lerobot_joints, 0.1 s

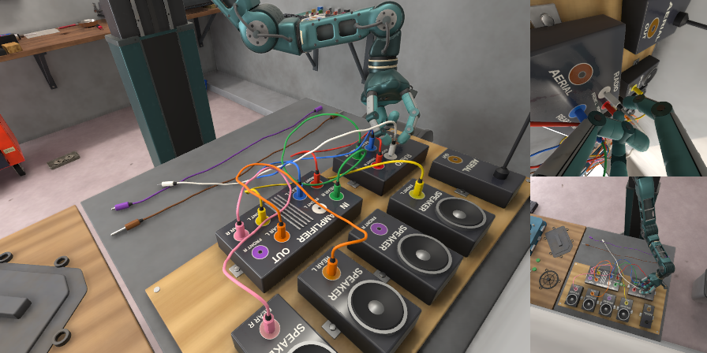R joints -32 33 67 -12 -96 71, 594 167 92, 61 -51 -60, 47 -39 80, 25, tips 0 29 106, 14 8 152, -14 8 152. Torso joints 706. Base. Camera 851 -366 436, -63 48 -61, 65 76 -8
{"j1.pos": -32.5, "j2.pos": 33.4, "j3.pos": 66.9, "j4.pos": -12.3, "j5.pos": -96.4, "j6.pos": 70.5, "grip.pos": 17, "thumb_x.pos": 0.0, "thumb_y.pos": 29.4, "thumb_z.pos": 106.1, "index_x.pos": 14.3, "index_y.pos": 8.3, "index_z.pos": 152.0, "middle_x.pos": -14.0, "middle_y.pos": 8.1, "middle_z.pos": 152.0, "t1.pos": 706.1, "forward.pos": 0.0, "left.pos": 0.0, "turn_left.pos": 0.0}

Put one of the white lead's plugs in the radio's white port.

{"j1.pos": -32.5, "j2.pos": 33.4, "j3.pos": 66.9, "j4.pos": -12.4, "j5.pos": -96.4, "j6.pos": 70.6, "grip.pos": 10, "thumb_x.pos": 0.0, "thumb_y.pos": 29.3, "thumb_z.pos": 105.7, "index_x.pos": 5.3, "index_y.pos": 3.3, "index_z.pos": 151.0, "middle_x.pos": -4.0, "middle_y.pos": 2.1, "middle_z.pos": 150.0, "t1.pos": 706.2, "forward.pos": -0.1, "left.pos": 0.0, "turn_left.pos": 0.0}
